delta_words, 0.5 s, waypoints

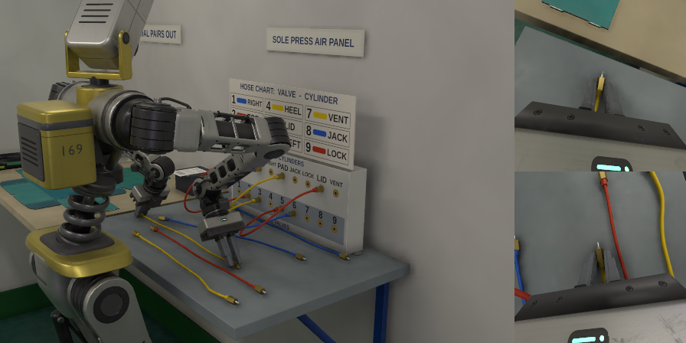R -58 601 1409, 35 81 -47, -80 0 -60, 15. L -369 601 1798, -42 81 42, 71 0 71, 15. Base. Camera 617, 0 25 97, 100 -1 0

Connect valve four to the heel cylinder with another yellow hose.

R up 40 away 10 tipaway 0 close 15 L up 30 tipnear 1 cw 4 close 15 B500500500
